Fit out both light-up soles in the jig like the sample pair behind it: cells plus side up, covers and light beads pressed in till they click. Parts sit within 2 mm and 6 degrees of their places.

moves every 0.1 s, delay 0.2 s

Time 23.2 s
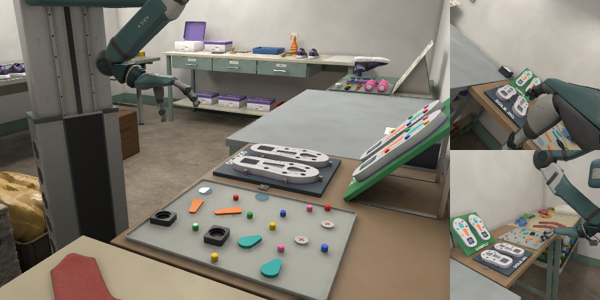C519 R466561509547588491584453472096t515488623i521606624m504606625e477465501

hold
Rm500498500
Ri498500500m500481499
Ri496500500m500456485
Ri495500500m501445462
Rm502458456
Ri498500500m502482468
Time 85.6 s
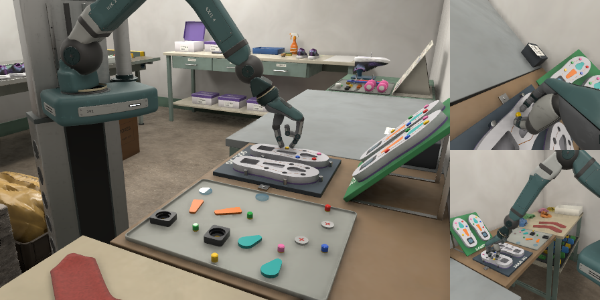C519 R544583501500600500598500483005t515531624i516559625m507543567e457464513

Rm499501503
hold
Rt500505500i500497500m500499503
Rm500499503
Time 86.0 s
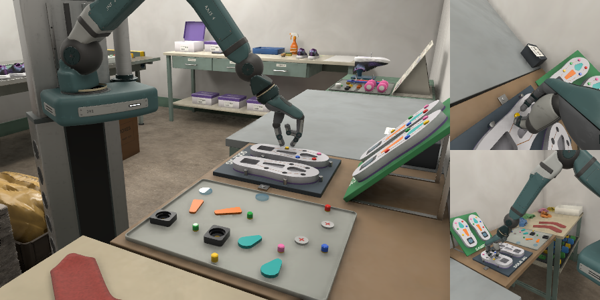C519 R544582501500600500598500483006t515532624i515561625m506544571e457464513

Ri500497500
Rt500504500i500496500
Rt500504500
Rt500504500i501496500
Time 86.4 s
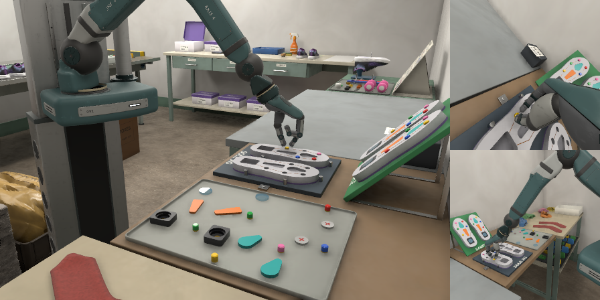C519 R544582501500600500598500483000t515537624i516558625m506543574e457464513

Rt500504500i501496500
Rt500504500i501496500
R500500500500500501500i500496500
R500500499500500502500t500505499i500496499m500500499
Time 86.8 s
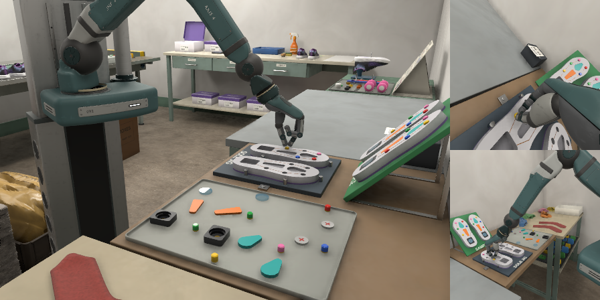C519 R544582501500600500598500483000t515541625i517554626m506543574e457464513

R500503499501500502500t500505498i500495498m500500497
R499508499t500506498i501495498
R499512500m500500497
R498515500500500500500t501509497i501492497m500500497
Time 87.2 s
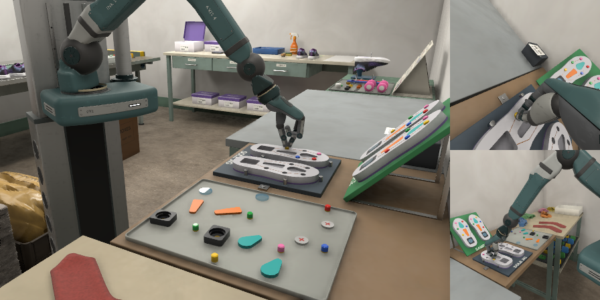C519 R544583501498600500598502482000t515542624i516553625m506543572e457465513

R498516500500500501500t501513495i502488495m500500497
R499516500m500500497
Rm500500497
R499516500i502488496m500500497
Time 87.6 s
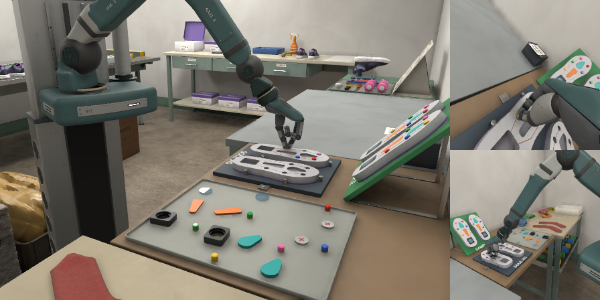C519 R543584501499600500598502482000t515543624i517552625m506543568e458465512

hold
R498510499t502510497i502491497
R498500498t501499499i500502499m500500503
R492493488500503501500t501486500i499514500m500500506
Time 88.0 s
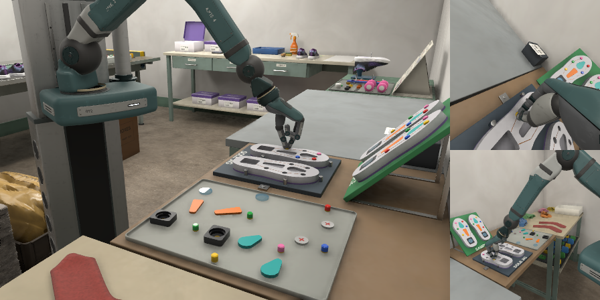C519 R543584501498600500598502482000t515542624i517552626m506543566e458465512

R481490471500506500500t500481500i498517500m500500506
R473490457500509499500m500501504
R470495451500511500500m500500502
R469500449500512500500m500500502
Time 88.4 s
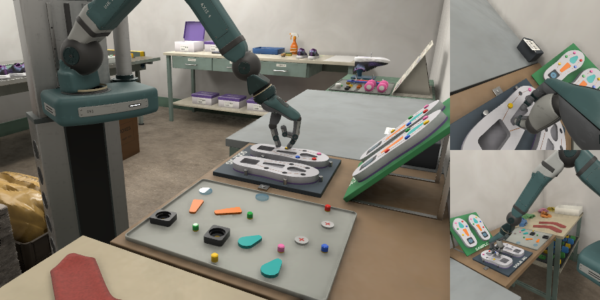C519 R537581491498600501597502475014t515527624i515568625m506544572e453462509

R469500447500512500500
R468500447499512500500
R468500447499512500500m500500501
R468500447499512500500
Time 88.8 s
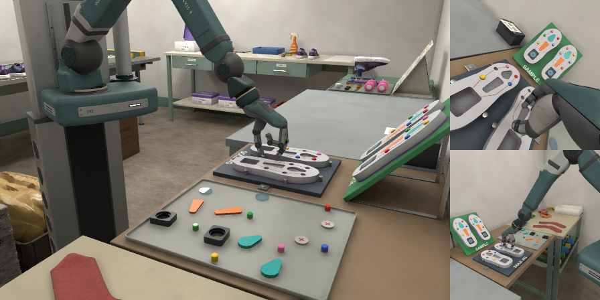C519 R523581468499600501590502457018t515523624i515570626m506543574e447459501

R467500447500513500500
R467500447500513500500
R468500447499512500500
R468500447499512500500
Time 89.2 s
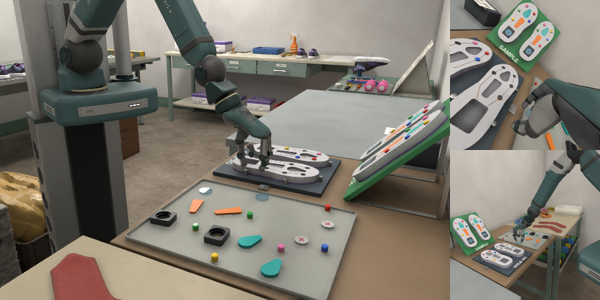C519 R511580447499600501581502441018t515523624i515570626m506543574e442458493

R467500447499512500500
R467500447499512500500
R467500447499512500500
R468501448499511500500
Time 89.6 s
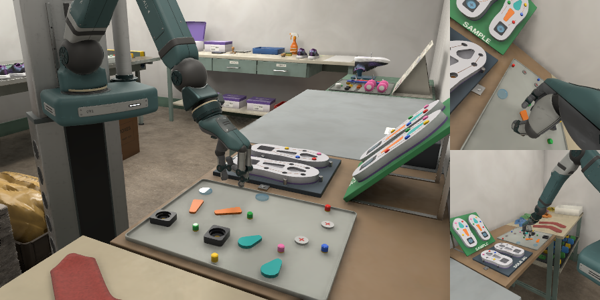C519 R500581429500600501572501430018t515523624i515570626m506543574e437459485

R468502449499511500500
R472506456499509500500
R478512467500507500500
R487513480500504500500
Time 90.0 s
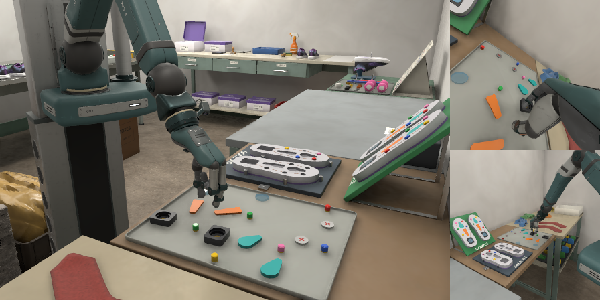C519 R488582409500600500560500420018t515523624i515570626m506543574e433463476

R493507491
hold
hold
hold
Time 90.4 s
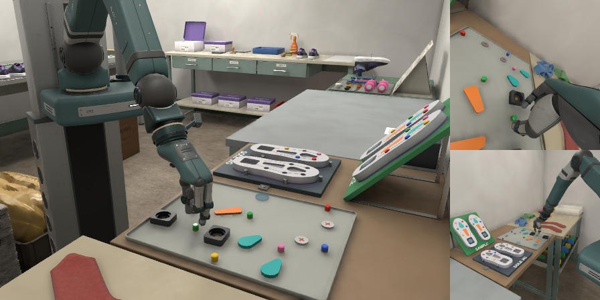C519 R485585404500600500557500418018t515523624i515570626m506543574e432465473

hold
R500506501t500504501i500494500
R500511501
R501514501t500504500i500494500
R501512500t500506500i501494500
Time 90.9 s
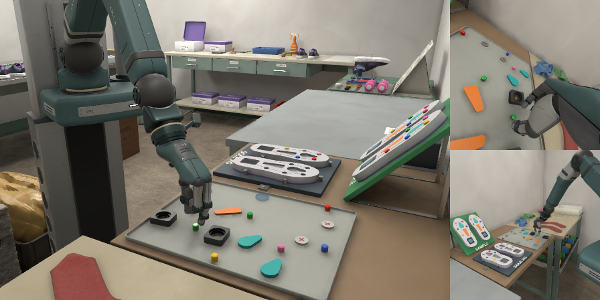C519 R485586404500600500557500418015t515525625i515568626m506543574e433467472

R500508501t500506500i501494500
Ri501494500
Rt499505500i500494500
R500500500t499506500i500494500
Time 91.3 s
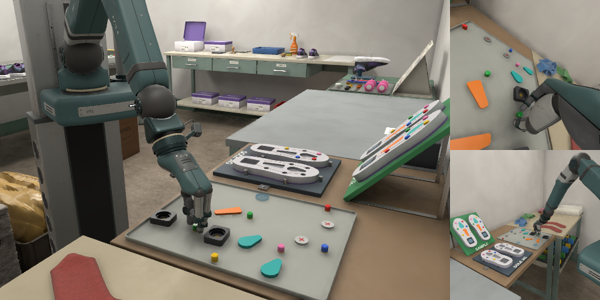C519 R485590404500600500557500418005t516531625i516560626m506543574e434469470

Rt500504500i500496500
Rt501505498i501495498m500500499
R500499500t501506497i501493497m500500497
R500490501i501494497
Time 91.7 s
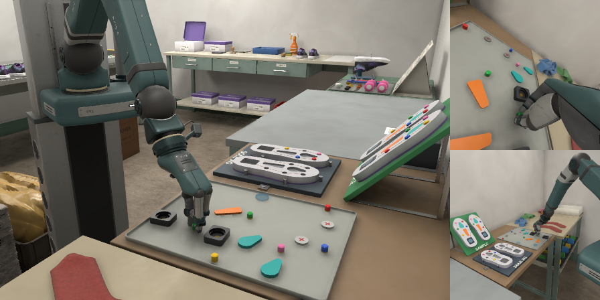C519 R485590404500600500557500418002t515533625i516557627m506543574e434469470

R503479503500499500500m500500497
R511474514500496500500m500500497
R520477526500494500500
R528486537500491500500m500500497
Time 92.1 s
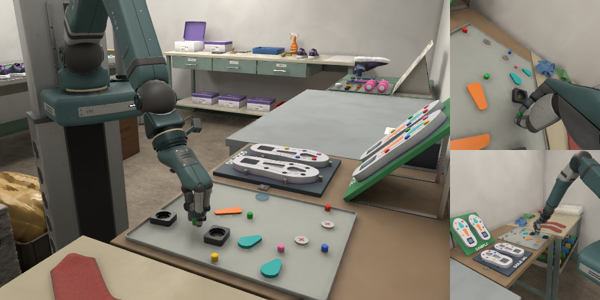C519 R486585405500600500558500419001t515534624i516556625m506544571e433464474

R532495542500490500500
R534500544500489500500
R536500545500489500500m500500498
R536500546501489500500
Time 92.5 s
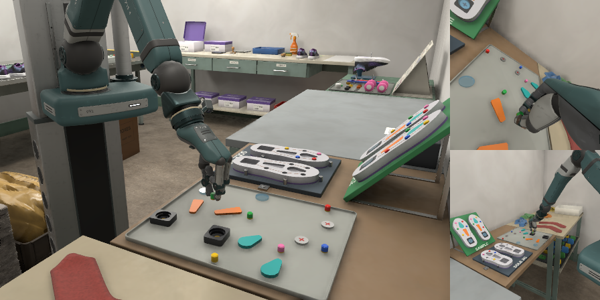C519 R497580420500600500568500427001t515534624i516556625m506544568e436461482

R535500546501489500500
R535500545500489500500
R535500546500489500500
R536500546500489500500
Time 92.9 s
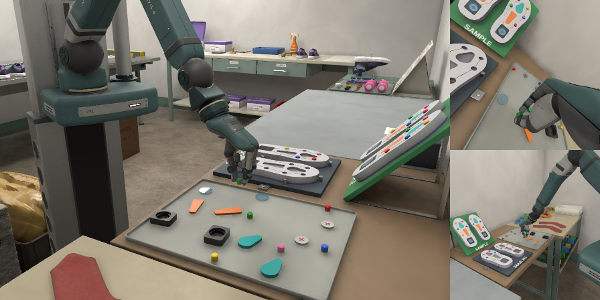C519 R510580438499600500579500438001t515534624i516556625m507544566e442460489

R536500546500489500500
R535500546500489500500
R535499546500490499500
R535499546500490499500
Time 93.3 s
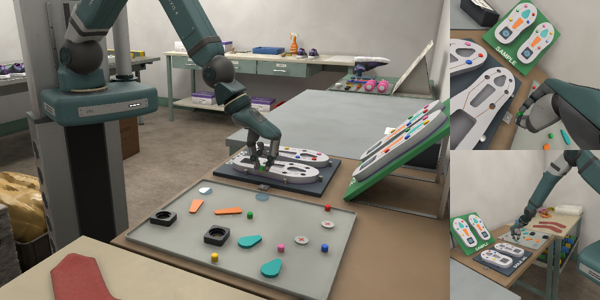C519 R524580456499600500588500452001t515534624i516556625m507544566e448461496

R534500546500490500500
R534501546500490500500
R534500546500490500500
R534500546500490500500
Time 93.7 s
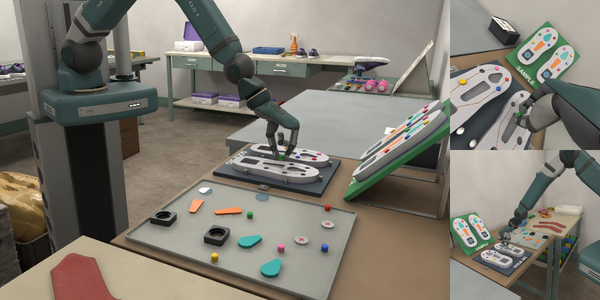C519 R538580474500600500594500465001t515534624i516556625m507544566e454464503

R533500544500491500500
R527503536501493499500
R519505527500495499500
R510504515
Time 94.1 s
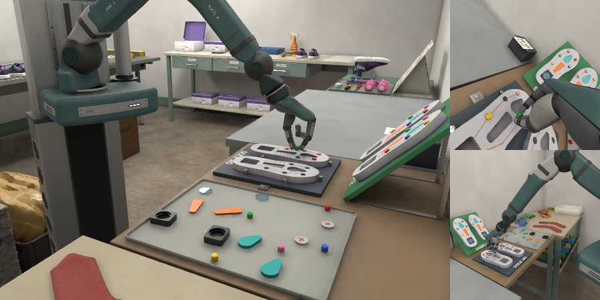C519 R552580492499600500598501478001t515534624i516556625m507544566e460469510

hold
hold
hold
hold
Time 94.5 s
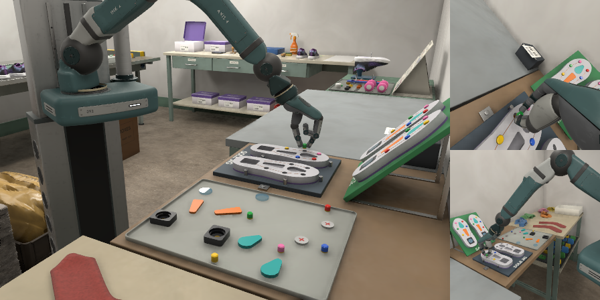C519 R555582497500600500598500481001t515534624i516556625m507544566e462470511

R500502500
R501504500
R501504500
R501503500500500500500
R500503500
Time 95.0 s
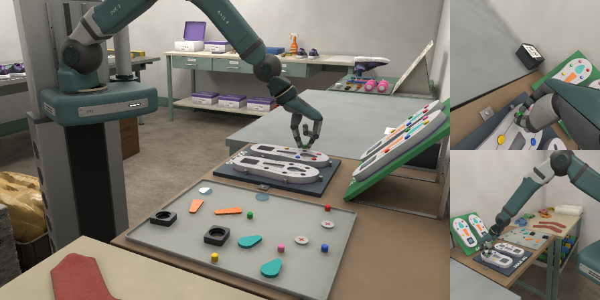C519 R555583497500600500598500481001t515534624i516556625m507544566e462471511

R500503500
R500502500
R500501500
hold
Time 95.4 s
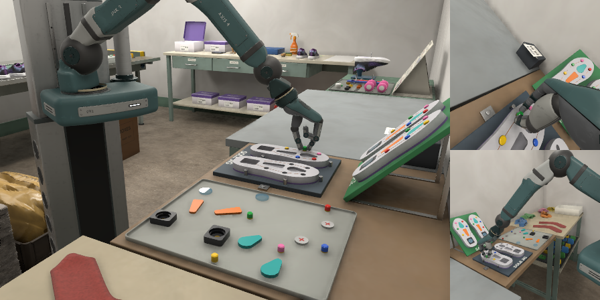C519 R556584497500600500598500481001t515534624i516556625m507544566e463472511

hold
Rt500503499i500497499
Rt500501500i500501500
Rt500498500i500502500
Rt500498500i500503500
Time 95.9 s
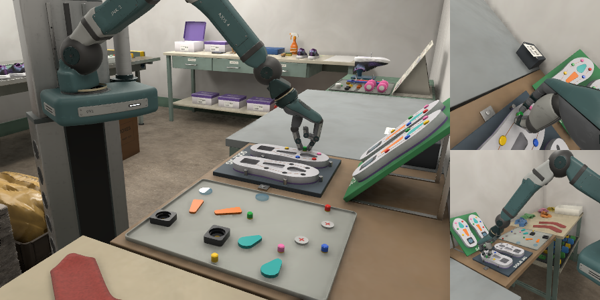C519 R556584497500600500598500481002t515533624i516556625m507544566e463472511

Rt500498500
hold
Ri499502500
Rt500498500
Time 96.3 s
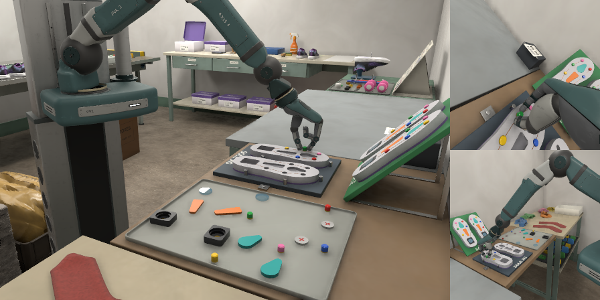C519 R556584497500600500598500481004t515532624i516558625m507544566e463472511

R500499500
R500495500
R500493500i499503500m500500501
Rt500502500m500500502
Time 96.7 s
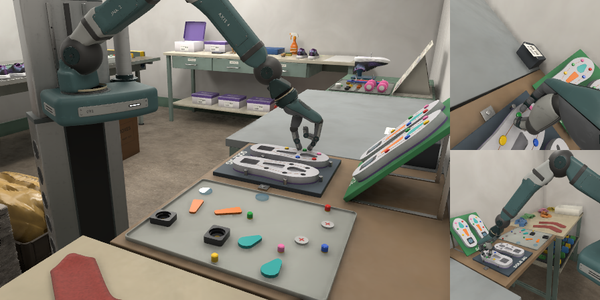C519 R556583497500600500598500481006t515530624i516559625m507544566e463471511

Rm500501504
Rm500501504
hold
Rt500504500i500497500m500499504
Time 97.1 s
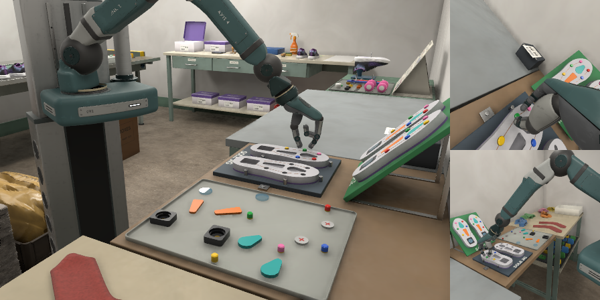C519 R556582497500600500598500481006t515532624i515562625m507544570e462471511

hold
Rt500504500i500497500
Rt500504500i500496500
hold
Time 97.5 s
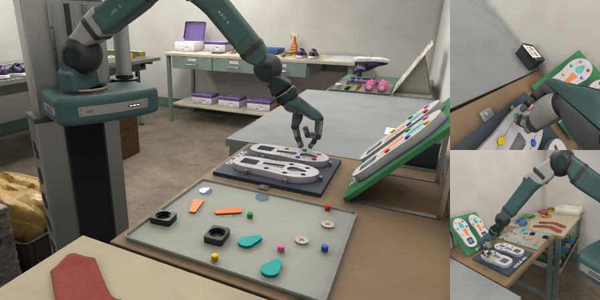C519 R556582497500600500598500481001t515535624i516559625m507543574e462471511

Rt500504500i500496500
Rt500504500i500496500
Rt500504500i501496500
Rt500504500i501496500
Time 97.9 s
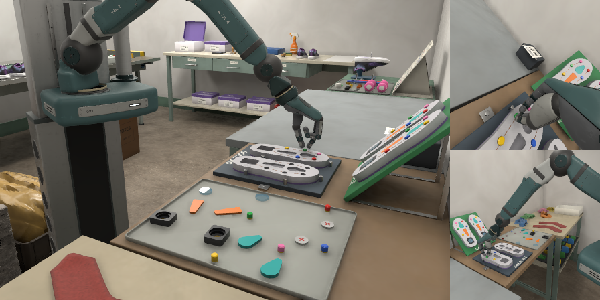C519 R556582497500600500598500481000t515540624i516555625m507543574e462471511

Rt500502499i500497499
Rt501507498i501493498m500500499
Rm500500497
R500500500500500501500t500504499i500496499
R500500499501500502500i500496499m500500497
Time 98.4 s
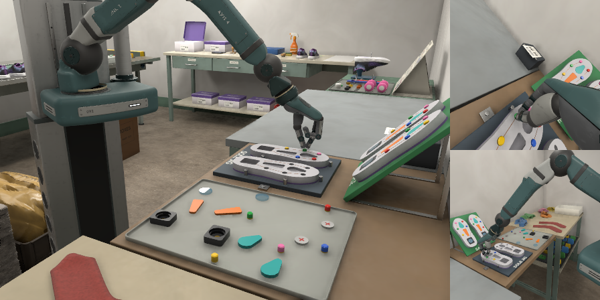C519 R556582497500600500598500481000t515542624i517553625m507543573e462471511

R499503499501500502500m500500497
R499508499
R499513499500500501500
R498515500t501506498i501494498
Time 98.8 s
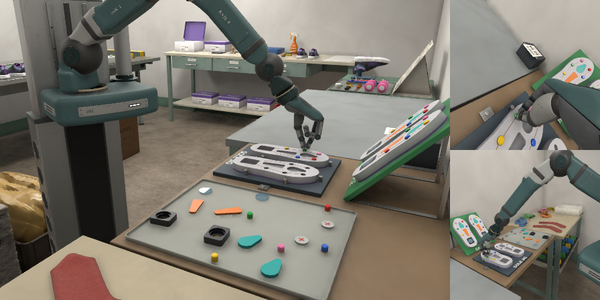C519 R555583497498600501598502481000t515542624i516553626m507544569e463472511

R498517500t501511496i502490496m500500499
R498516500t501510497m500500498
R498516500t502510497i502489496m500500497
Rt502511496
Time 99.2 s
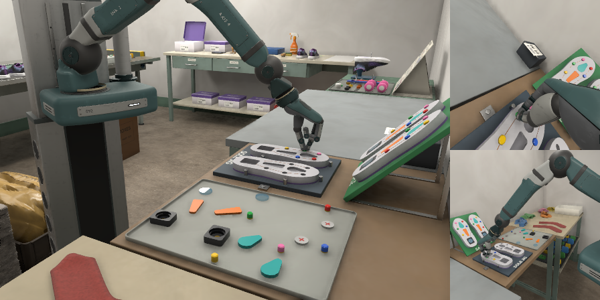C519 R556584497498600500598502481000t515542624i517553626m507544568e464472511

Rt502512496i502488495m500501498
R498510499t501509497i501490496m500500499
R498500498t501498499i500501499m500500503
R495493487500503501500t500485501i499513500m500500506
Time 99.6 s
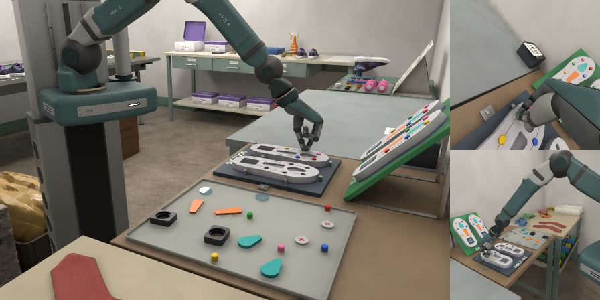C519 R555584497498600500598502481000t515543624i517553626m507544565e463472511

R489490467500506500500t500481501i499517500m500500504
R484490451500509499500m500500502
R483495444500510499500m499500502
R483499442500511500500
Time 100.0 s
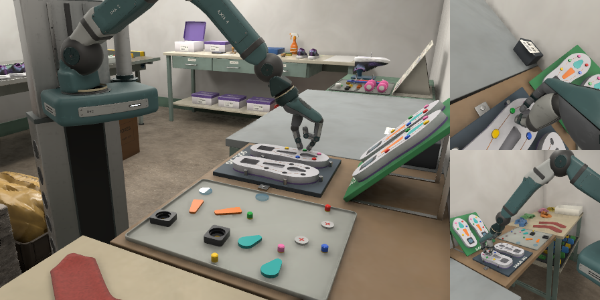C519 R553581488498600501597502476011t515528625i516566625m507544570e460469506

R483500441500511500500m500500502
R482500441500511500500m500500502
R482501441499510500500m500500502
R482500441499510500500m500500502
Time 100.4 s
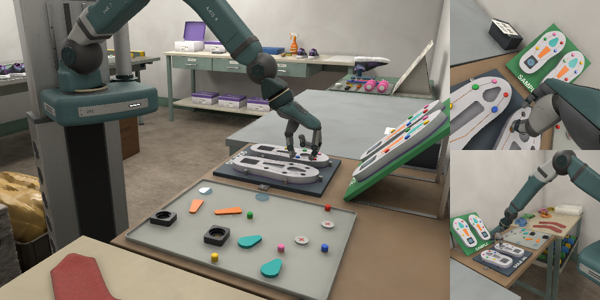C519 R546580465498600501592502461018t515523625i515570626m506544572e457470497

R482500441499510499500
R482499440499510499500
R481500440500510500500
R481500441500510500500
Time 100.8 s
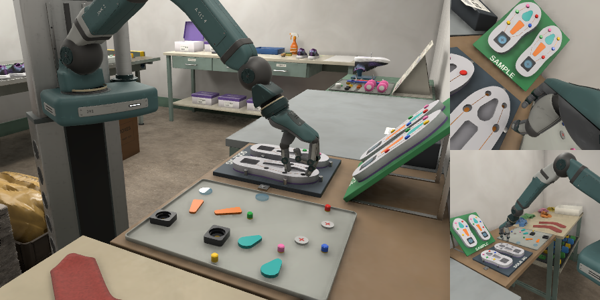C519 R539580442499600501585501448019t515523625i515571626m506544574e454472487

R482500441499510499500
R482500441499509499500
R482500441499509500500
R481501442500509500500
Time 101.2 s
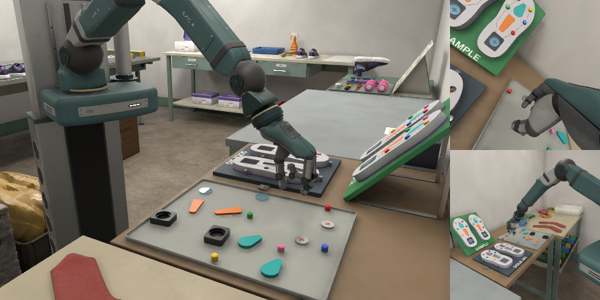C519 R533580418500600501577501437019t515523625i515571626m506544574e452478477

R482502443499508500500
R484506451499507500500
R488512464499505500500
R492513478
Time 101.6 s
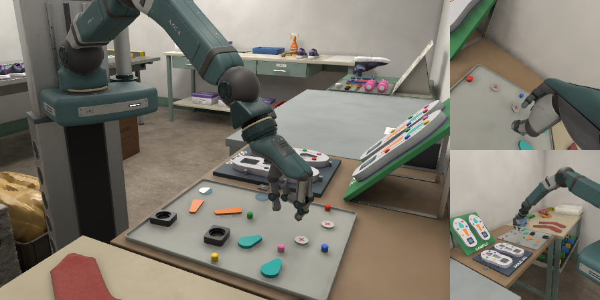C519 R526581395500600501569501428019t515523625i515571626m506544574e450487467

R496507491499501500500
hold
R500499500
hold
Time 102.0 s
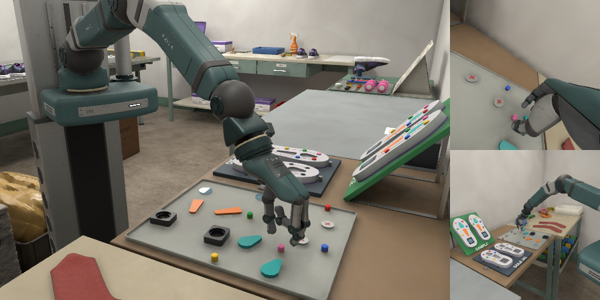C519 R523585387500600500567500425019t515523625i515571626m506544574e449491465

hold
hold
R500505500t500507500i500495500
R499511500
R499514500t500506500i500495500
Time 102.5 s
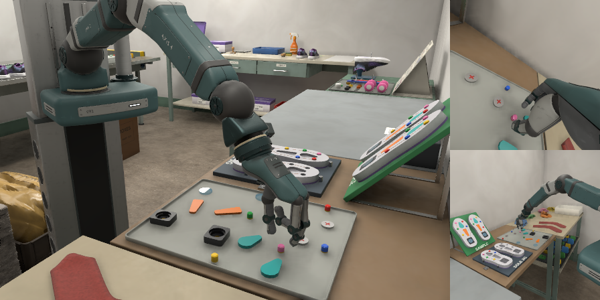C519 R523585387500600500567500425018t515523625i515570626m506544574e449492464

R499513500t500506500i500494500
R500508501t500505500i500495500
Rt500506500i500494500
Rt500506500i500494500
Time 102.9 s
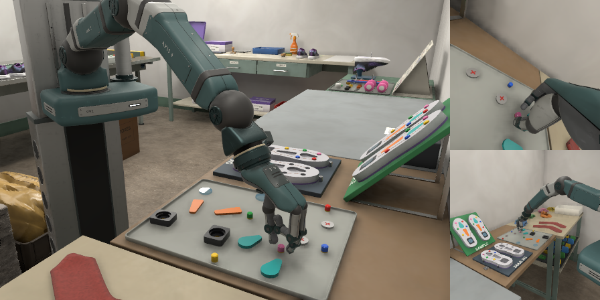C519 R523590387500600500567500425007t515532625i516564626m506544574e450494464

Rt500506500i501494500
Rt500503499i500497499
Rt500506497i501494497m500500498
R500499500m500500497
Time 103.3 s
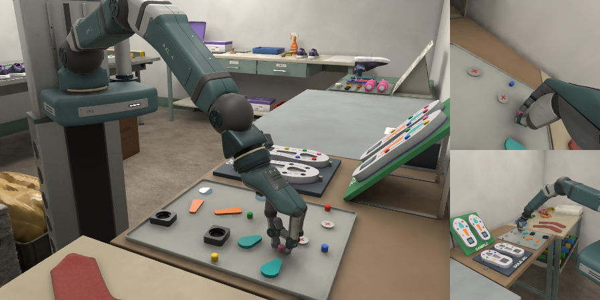C519 R523590387500600500567500425001t515536626i516559626m506544574e450494464

R500489500t501508498i501493498
R501479504m500500497
R506474517500498500500
R511477532500496500500m500500497
